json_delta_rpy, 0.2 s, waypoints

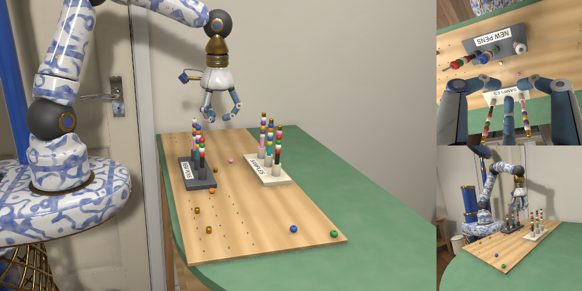R 477 17 155, -1 -1 -100, 70 71 -1, 30, tips 0 -23 132, 20 11 132, -20 11 133. Base. Camera 275 -876 446, 21 90 -37, 97 -22 1

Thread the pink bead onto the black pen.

{"arm": {"position": {"x": 28.2, "y": 12.3, "z": -38.7}, "rotation": {"roll": -0.1, "pitch": -0.5, "yaw": -9.0}, "thumb": {"thumb_x": 0.0, "thumb_y": 0.1, "thumb_z": 0.0}, "index": {"index_x": -0.2, "index_y": -0.2, "index_z": 0.0}, "middle": {"middle_x": -0.1, "middle_y": 0.1, "middle_z": -0.1}}, "base": {"forward": 0.0, "left": -0.2, "turn_left": 0.0}}
